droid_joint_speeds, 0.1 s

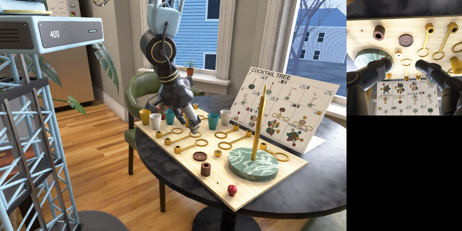R joints 5 51 5 142 -28 -32 -102, 495 107 184, 28 28 -92, -60 80 6, 42, tips 0 -35 176, 30 124 158, 0 31 178, -30 124 158. Torso joints 725. Base. Camera 531 -562 513, -11 91 -41, 99 12 -1

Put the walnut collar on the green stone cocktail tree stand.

[0.18, 0.29, -0.08, -0.17, -0.29, -0.24, 0.01, 0.72, 0.000, 0.000, 0.000, 0.000, 0.000, 0.000, 0.000, 0.000, 0.000, 0.000, 0.000, 0.000, 0.005, 0.000, 0.000, 0.00]
